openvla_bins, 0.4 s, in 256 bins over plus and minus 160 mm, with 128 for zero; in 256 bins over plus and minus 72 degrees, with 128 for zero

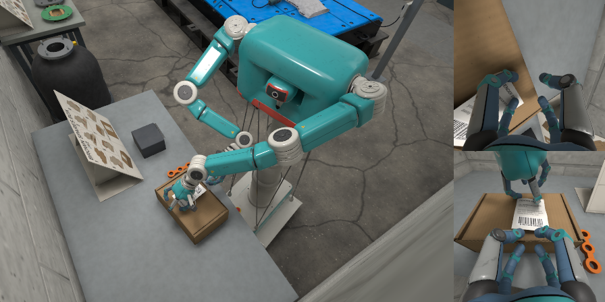R -78 113 1158, -68 73 0, -25 -23 94, 27, tips 0 -20 123, 20 0 123, 0 21 123, -20 0 123. L -196 195 1090, -49 65 59, -31 50 -81, 52, tips 0 30 123, 32 0 124, 0 -36 123, -30 0 123. Base. Camera 1953, 5 -59 -80

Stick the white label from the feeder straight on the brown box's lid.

108 126 166 123 123 131 53 128 128 128 128 128 128 128 128 128 128 128 128 128 128 128 128 128 128 117 128 128 128 127 128 128 128 131 129 128 128 128 128 128 128
